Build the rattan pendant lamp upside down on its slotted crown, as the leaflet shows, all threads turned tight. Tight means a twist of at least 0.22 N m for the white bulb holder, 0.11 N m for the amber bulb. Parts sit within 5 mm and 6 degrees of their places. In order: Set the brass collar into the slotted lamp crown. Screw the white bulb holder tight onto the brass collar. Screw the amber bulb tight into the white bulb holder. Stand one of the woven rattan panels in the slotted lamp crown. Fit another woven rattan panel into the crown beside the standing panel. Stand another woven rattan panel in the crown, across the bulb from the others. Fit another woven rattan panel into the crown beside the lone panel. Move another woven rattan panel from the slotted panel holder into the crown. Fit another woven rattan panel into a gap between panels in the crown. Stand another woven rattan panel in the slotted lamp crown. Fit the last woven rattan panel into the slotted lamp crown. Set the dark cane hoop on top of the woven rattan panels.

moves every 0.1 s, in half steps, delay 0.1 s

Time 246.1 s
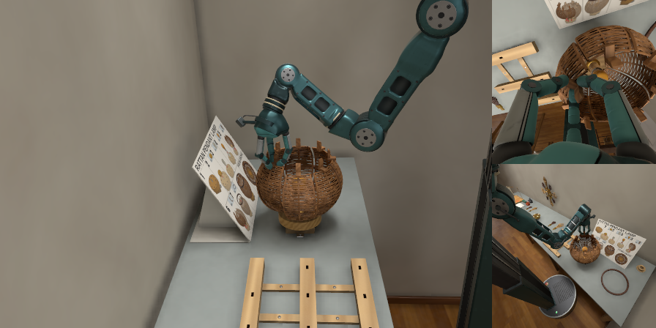C527 R509650554503600501578497563015t500482652i513507652m488507652e573627542

R500510500
R500520500
R502522499
R500518500
R500510500
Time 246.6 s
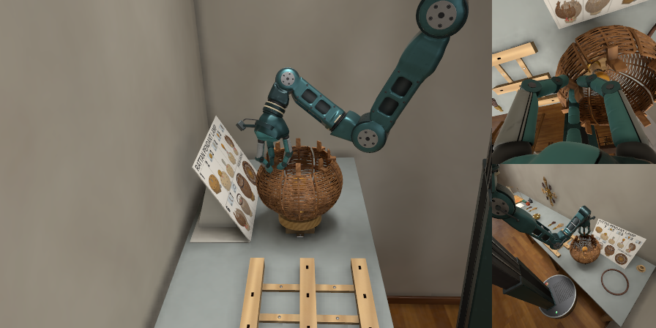C527 R509654554503600501578497563015t500482652i513507652m488507652e574627541

hold
Rt500516492i480488487m520488487
Rt500515493i481488488m519489488
Rt500511495i485491492m514492492
Rt500504499i495497498m505497498
Rt500499500i501500500m499500500
Rt500499500m499501500
Rt500498499i501501499m499501499
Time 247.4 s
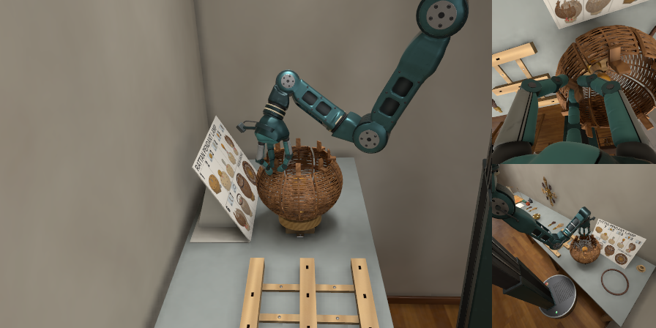C527 R509655554503600501578497563019t500479653i514508653m486508653e575628541

Rt500498499i502501499m498501499
Rt500495500i506504500m494504500
Rt500492500i511506500m489507500
Ri509505500m491505500
Rt500497500i505503500m495503500
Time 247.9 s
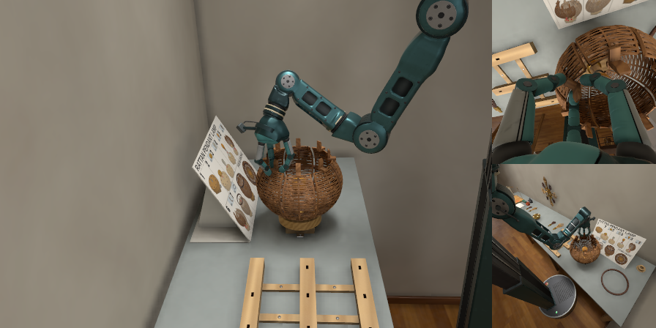C527 R509655554503600501578497563034t500473652i521512652m479512652e575628541

Rt500501500i501501500
hold
R500496500t500497500i503502500m496502500
R500482500t500494500i505503500m495503500
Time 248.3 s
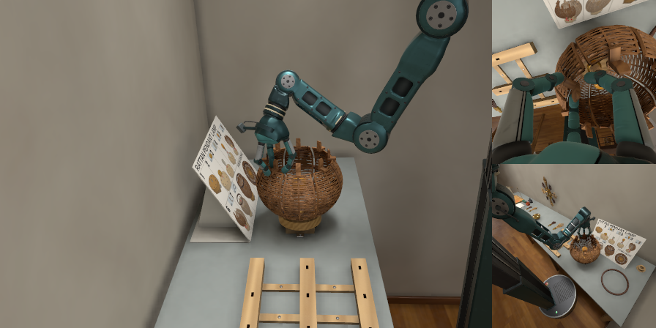C527 R509655554503600501578497563039t500472652i524514652m476514652e575628541

R500464500
R500450500
R501444502501498502500
R504442511507496510500
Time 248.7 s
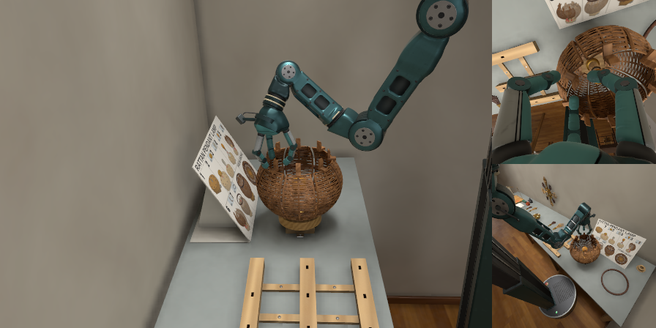C527 R509645554502600501578498563050t500466652i529517652m471517652e571626543

R512444525515490520500
R524450549530478535500
R535460569545466542500
R544476580558456538500
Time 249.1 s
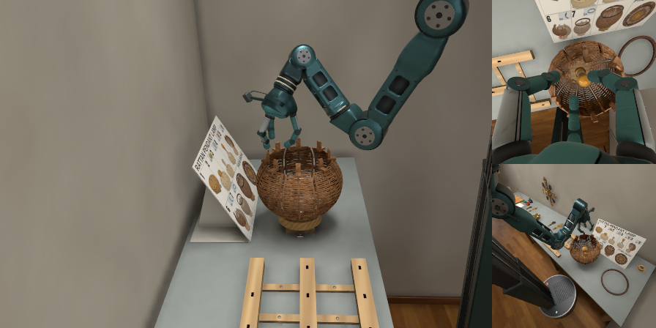C527 R513634564477595520567501574051t500466652i529517652m471517652e577628544

R546488584566454529500
R545496582567454520500
R541502577566454510500
R540508573565456500500
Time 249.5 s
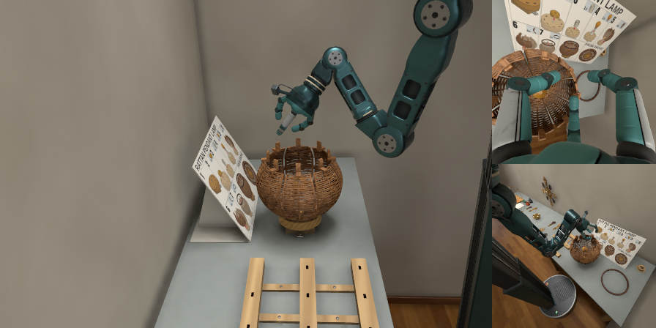C527 R521632582450572548541471587051t500466652i529517652m471517652e592633540

R540514571565456494500
R540518567563456486500
R540522565559456481500
R538530559557454474500
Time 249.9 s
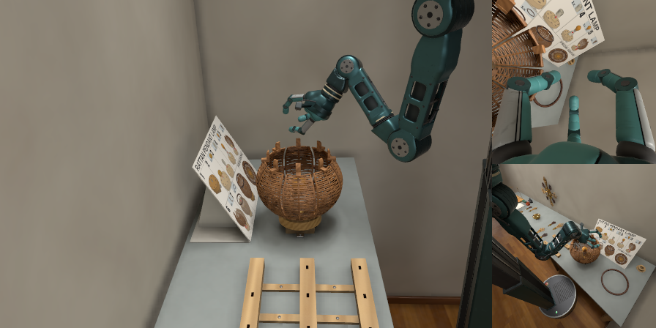C527 R529635596438554557515437576051t500466652i529517652m471517652e599634537

R535538558554450466500
R533546552549446457500
R533552550545444450500
R532560548541440445500
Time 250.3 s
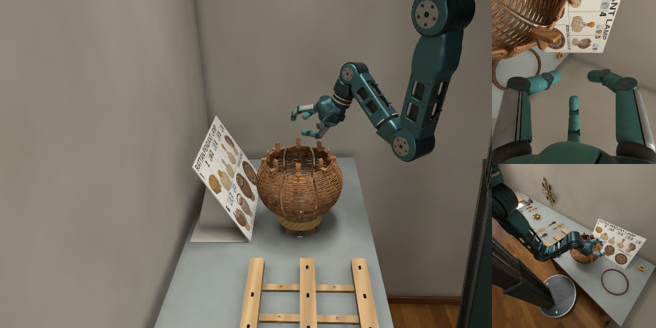C527 R537645609430551550466415539051t500466652i529517652m471517652e600634538

R529568545537436440500
R526576542532432435500
R523580539529428434500
R520580538526426435500
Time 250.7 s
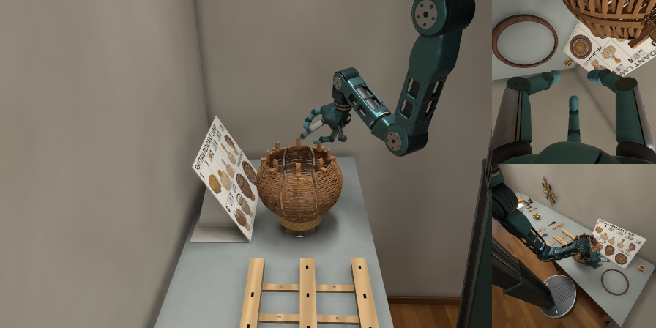C527 R543662618437571531424436490051t500466652i529517652m471517652e597633545

R517580534521424434500
R514580531517422436500
R512582530515420436500
R509584529510420440500
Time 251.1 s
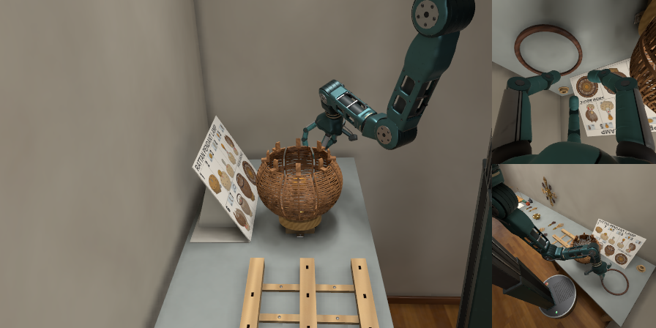C527 R547677624459590515421473445051t500466652i529517652m471517652e593631550

R508584525507422443500
R504576520504434453500
R502566514501448464500
R498550507500470481500
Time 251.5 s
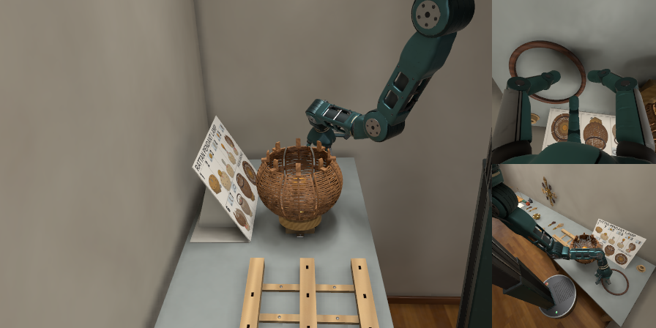C527 R551696629494600504459502409051t500466652i529517652m471517652e585627558

R498536501500490494500
R497518499
hold
hold
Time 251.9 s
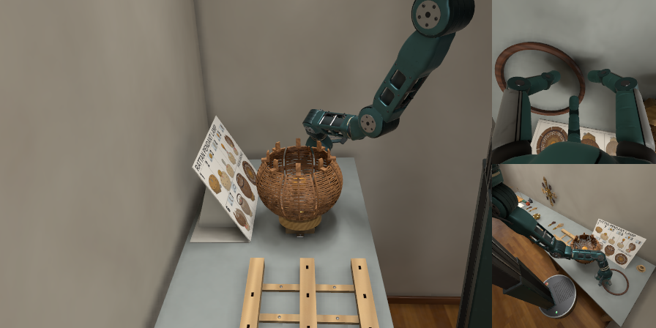C527 R551701629497600504463503407051t500466652i529517652m471517652e584626559

R500500500
hold
R500506500500498500500
R500514500
R501524502
R501532502t500502500i498499500m502499500
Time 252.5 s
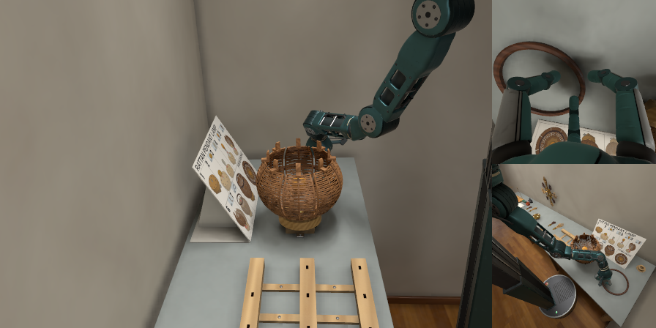C527 R551703629497600504464503407051t500466652i529517652m471517652e583625559

R498536501t500504500i496498500m504498500
R499536498
R500526500t500504500i496498500m504498500
R500518500i496498499m504498499
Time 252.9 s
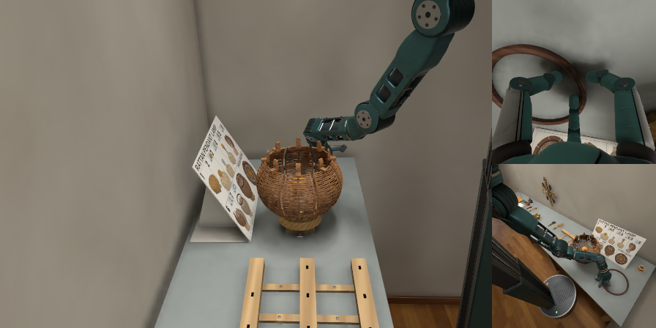C527 R551711629497600504464503407043t500470652i526515652m474515652e581623563

R500508500t500509497i488493495m512493495
Rt500501500i498499500m502499500
Rt500506498i492495497m508496497
Rt500510497i488493495m511493495
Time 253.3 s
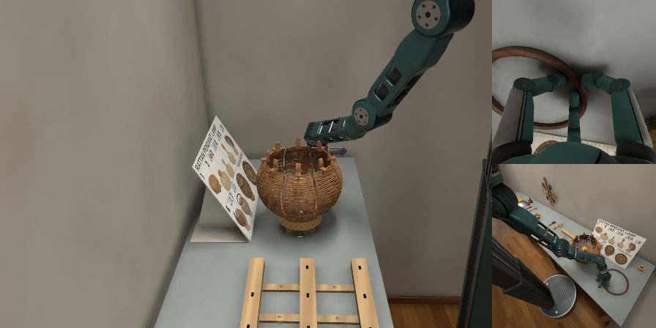C527 R551712629496600504464503407029t500475651i519511650m481511650e580622564

Rt500519492i478487487m522487487
Rt500521490i475485483m524486484
R500502500i475486483
Rt500511495i472484481m521488486
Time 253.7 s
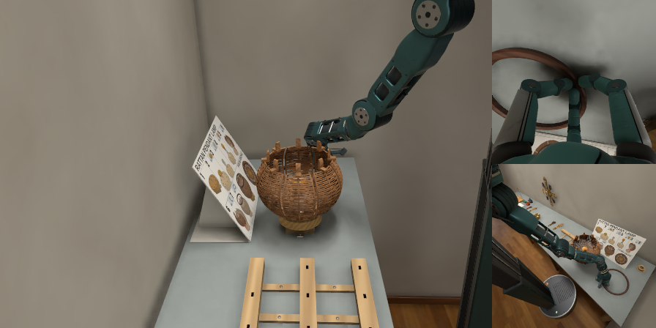C527 R551712629496600504464503407007t500492645i515509649m492505646e580622564

hold
hold
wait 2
R502508499
R502510499
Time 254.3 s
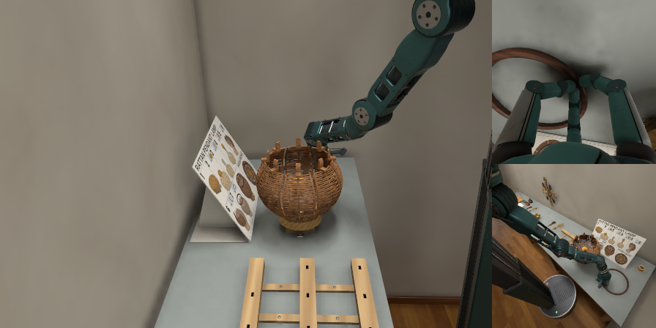C527 R550712629496600505464503407005t500494645i516509650m493504646e580622564

hold
hold
R501502497
R501494497
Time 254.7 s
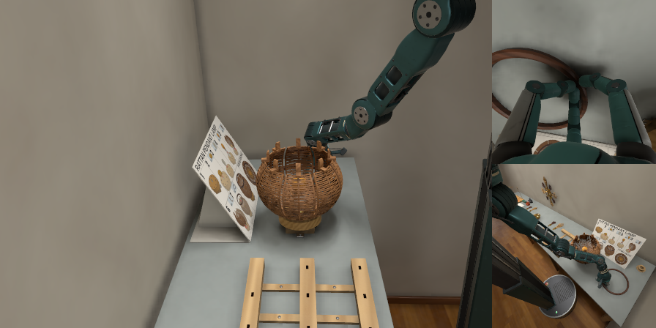C527 R551712629496600505464503407005t500494645i516509650m493504646e580621565

R500480500
R498466501
R499460498
R501462497
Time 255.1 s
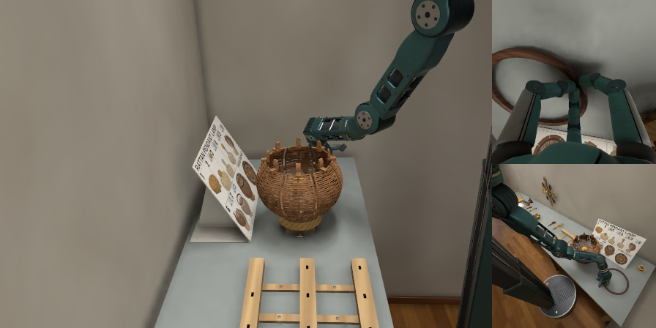C527 R551707629496600504464503407005t500494645i516509650m493504647e582624562

R500468500
R500478500
R501488502
hold
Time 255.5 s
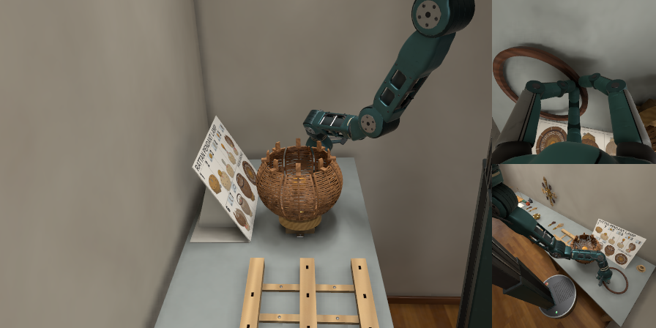C527 R551701629496600504464503407005t500493646i515509649m494504647e584626559

R500498500
hold
R500502500
R500510500
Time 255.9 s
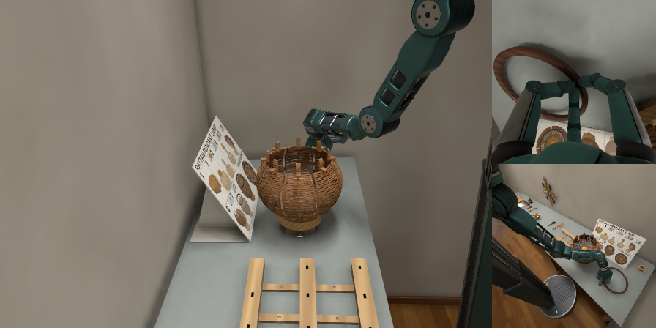C527 R551701629497600504464503407005t500493646i515509649m494504647e584626559

R500520500
R500524500
R498524501
R498524501
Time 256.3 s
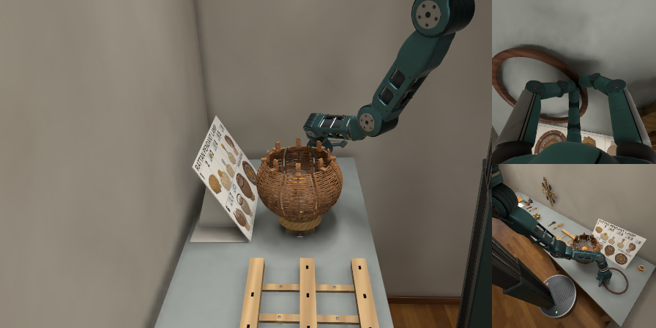C527 R551705629496600504464503407005t500494646i515509650m494504647e583625560

R500526500
R500526500
R500524500
R499514498t500502498i479488487m511494491
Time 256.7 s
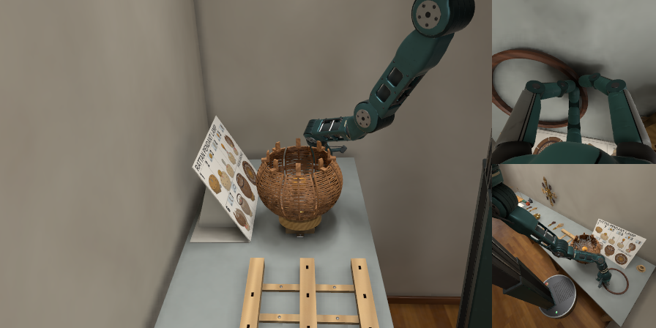C527 R551711629496600504464503407005t500494645i516509650m494504647e581622563

Rt500489504i495497498m495503501
Rt500480507i507504502m484509505
Rt500479507i509505503m482510506
Rt500483505i510506503m484509505
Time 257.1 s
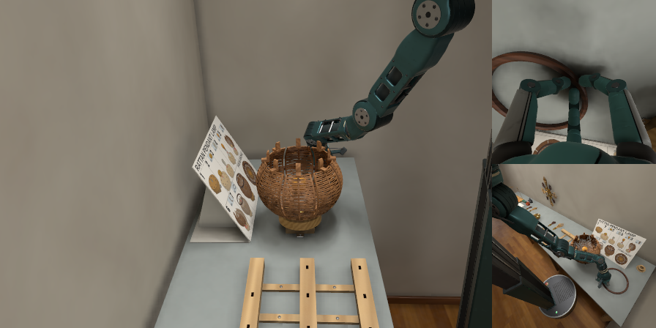C527 R550711629496600504464503407021t500480650i517510651m486508649e580622564

Rt500493502i505503502m493504502
Rt500499500i501501500m499501500
R500498500t500500499i502501500m498501500
R500488500t500497499i504502499m496502500
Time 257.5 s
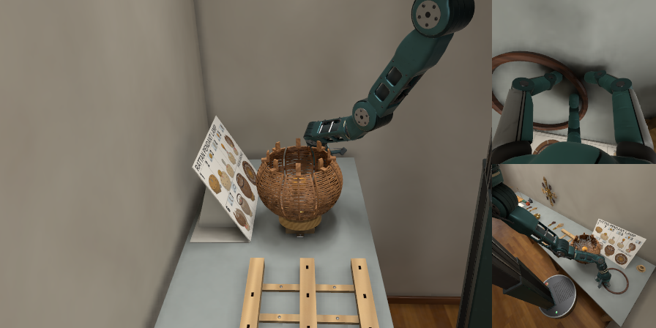C527 R550711629496600504464503407041t500470653i525514653m475514653e580622564

R502476499
R502468499
R502466499
R500466500
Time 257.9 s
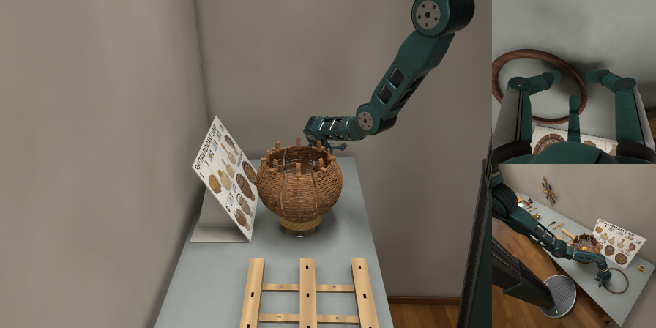C527 R551705629496600504464503407049t500467652i528516652m472516653e583625560

R500468500
R498480501
hold
R500500500
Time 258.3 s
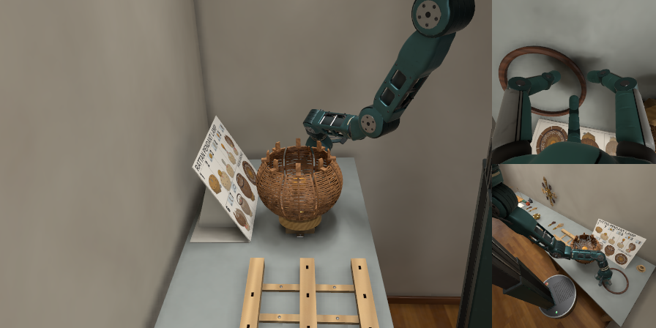C527 R551701629497600504464503407049t500467652i528516652m472516653e584626559

hold
R501498502
R503492503500494500500
R507486508500486500500
R511482509500482500500
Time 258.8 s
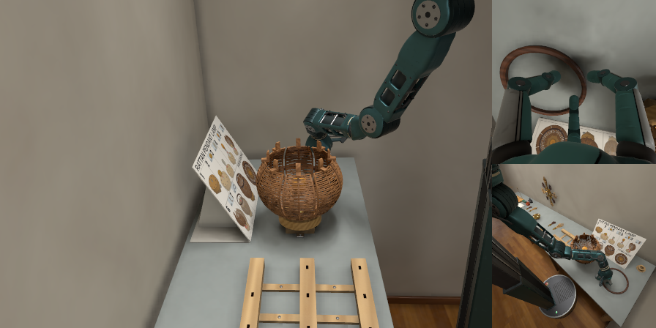C527 R551700630496600504469503405049t500467652i528516652m472516653e585626559

R511482509500482500500
R509494508500486500500
R504508505500492500500
R501518502500496500500
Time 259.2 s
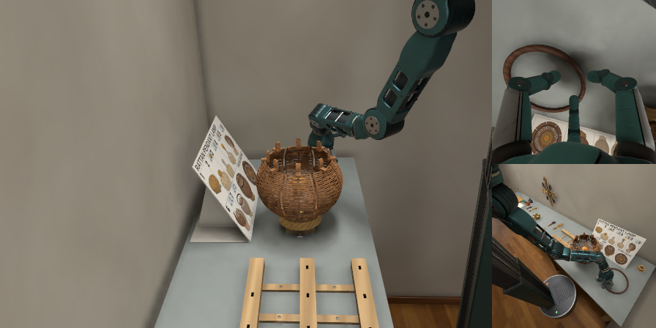C527 R553698632496600504478503402049t500467652i528516652m472516653e587627558

R500520500
hold
R500504500500500500500
hold
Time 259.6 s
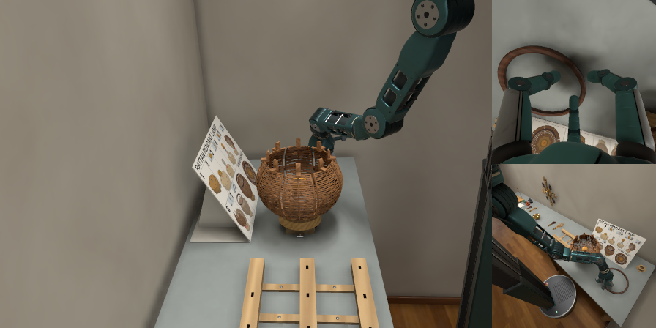C527 R553701632496600503479502402049t500467652i528516652m472516653e586626559

hold
R497500499
R492500496
R492506494
R492514496
R495524497
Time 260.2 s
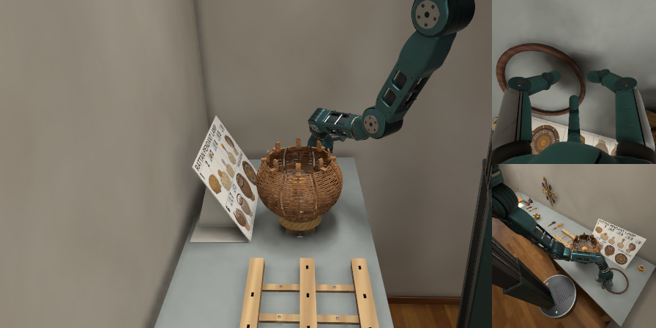C527 R552702631496600503479503402049t500467652i528516652m472516653e586626559

R497532499t500503500i498499500m503498500
R500536500t500505500i496498500m505497500
R500534500
R502528499t500501500i499500500m501499499
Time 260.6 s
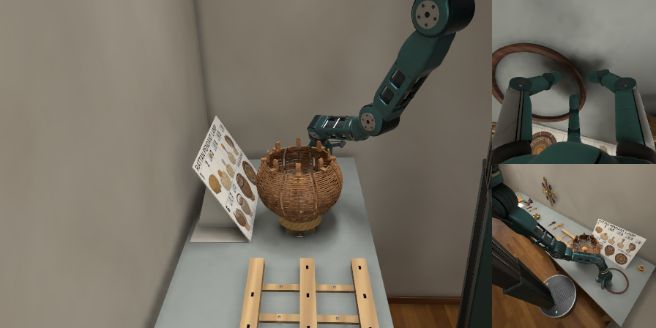C527 R551708631496600503479502402045t500469652i527516652m474515653e584625561

R502520499t500505498i494497498m507496497
R500508500t500501500i499499500m501500500
R500502500t500503499i497498499m504498499
Rt500506498i493496497m507496497
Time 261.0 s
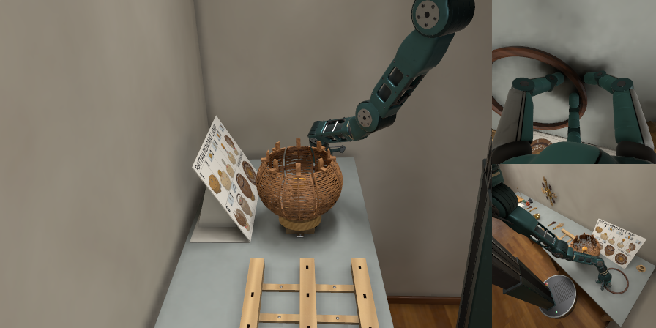C527 R551712631496600503479502402035t500474651i523513651m479512651e583623564

Rt500500501i500500501m500500501
Rt500502502i499499502m501499502
Rt500501502
Rt500504501i497498501m503498501
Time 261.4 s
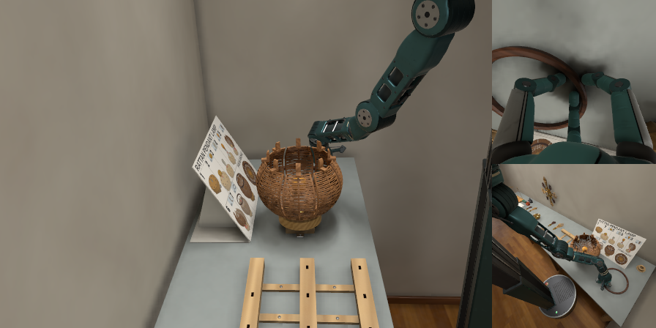C527 R551712631496600503479503402031t500475652i521512652m481511652e582623564

Rt500506500i496498500m504497500
R500502500t500506500i495497500m505497500
Rt500506500i495497500m505497500
Rt500506500m505497500
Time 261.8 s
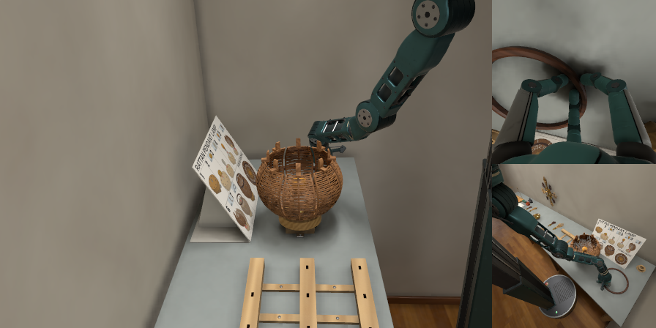C527 R551712631496600503479502402020t500482653i517510653m485509653e582623564

Rt500506500i500500499m505497500
Rt500506499i500500499m506497499
Rt500507499m506496499
Rt500506499m506497499
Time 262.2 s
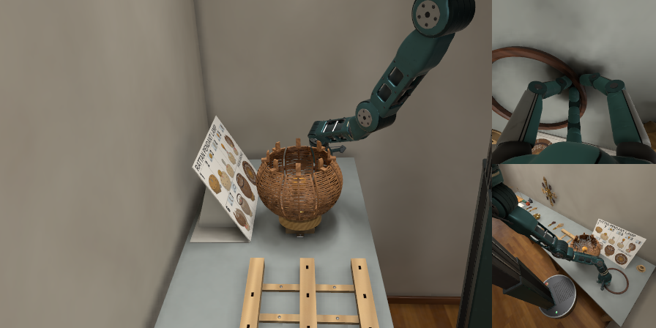C527 R551712631496600503479503402013t500488653i517510652m489506653e582623564

Rt500506499i500500501m505497499
Rt500506497i493496497m507496496
Rt500515491i480489489m519489486
Rt500524483i469482478m529483474
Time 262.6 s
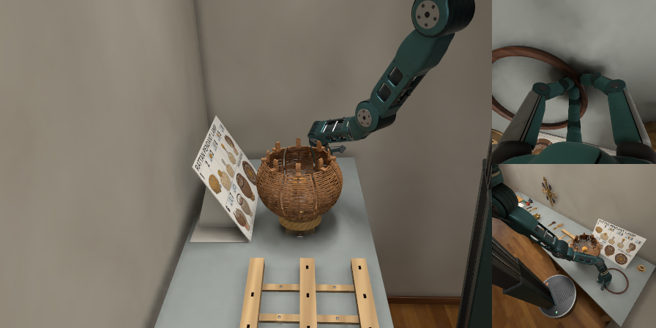C527 R551712631496600503479503402007t500492653i518510652m493504652e582623564

Rt500525482i468481476m530483472
hold
hold
hold
R500500500
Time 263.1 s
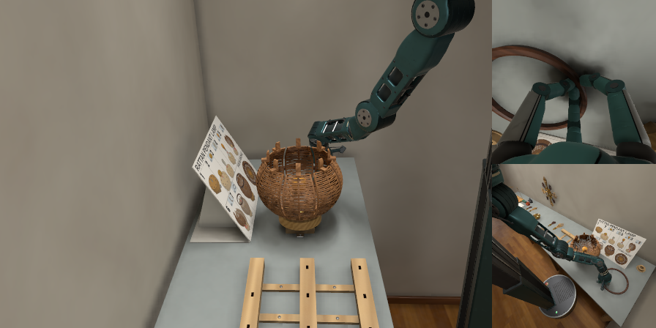C527 R551712631496600503479502402004t500494651i516509651m495503651e582623564

R500504500
R500506500
hold
R500504500
R500498500
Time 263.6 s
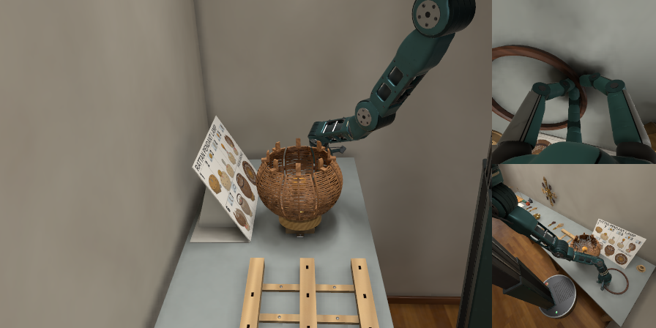C527 R551712631496600504479503402004t500494651i516509651m495503651e582623564

R500488500
R500474500
R499466498
R499462498
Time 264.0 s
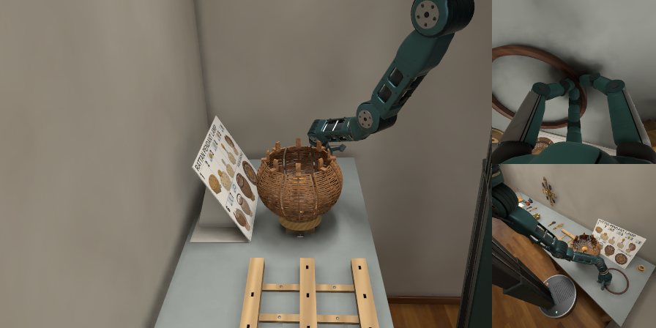C527 R551710631496600503479502402004t500494651i516509651m495503651e583624562

R500462500
R501468502
R500478500
R500488500
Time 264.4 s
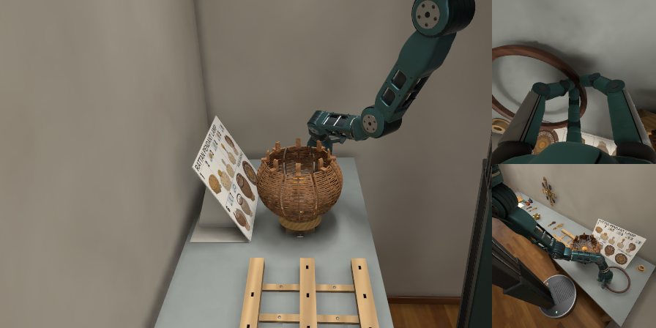C527 R551702631496600504479503402004t500494651i516509651m495503651e585626559

hold
R500498500
hold
R500498500500504500500
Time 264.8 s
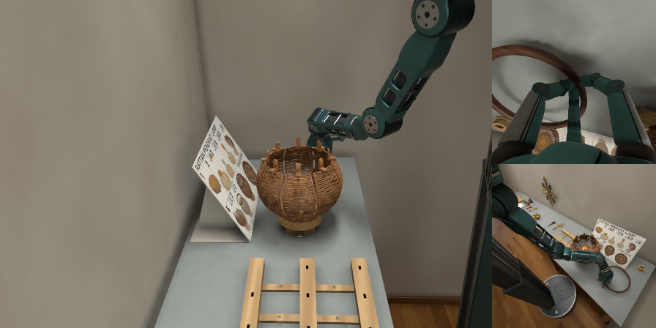C527 R551701631496600503479502402004t500494651i516509651m495503651e586626559

R498492501497516503500
R494484500493534504500
R487474500489556506500
R482464502487574506500
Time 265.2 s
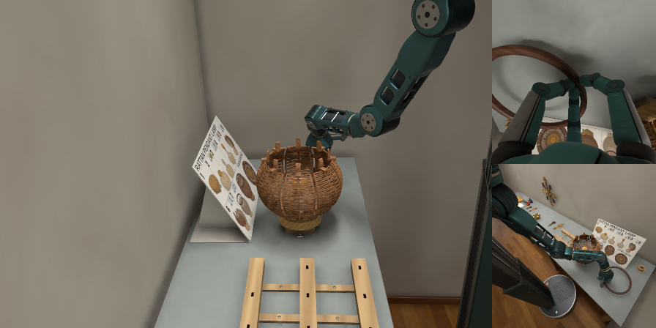C527 R550698630494600500457497410004t500494651i516509651m495503651e583624562

R478458505488588508500
R477454505490596507500
R475452508493598504500
R476450512495600504500
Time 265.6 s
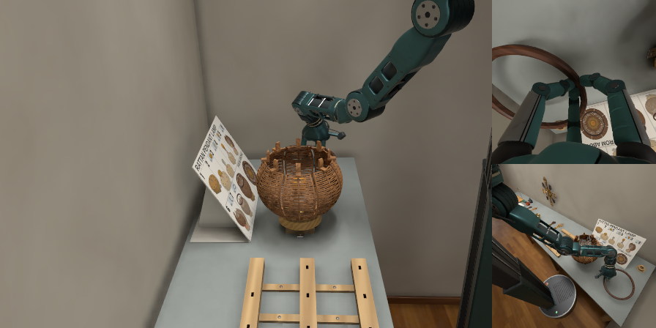C527 R545688631488599499410488458004t500494651i516509651m495503651e574614573

R478450516497600505500
R478450517500598506500
R479448519500598506500
R482446523500598506500
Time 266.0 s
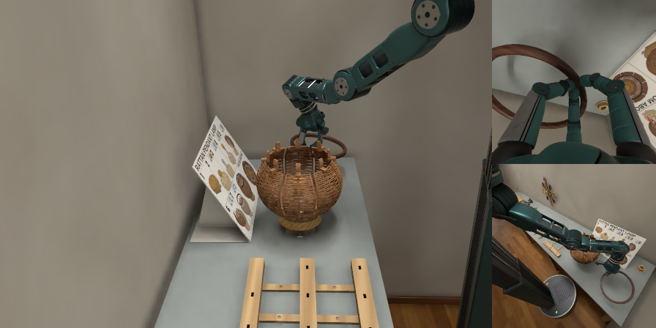C527 R540679635486599507403484519004t500494651i516509651m495503651e569605580

R485446524501598508500
R487446525501600508500
R491446524498600507500
R493444523494598506500
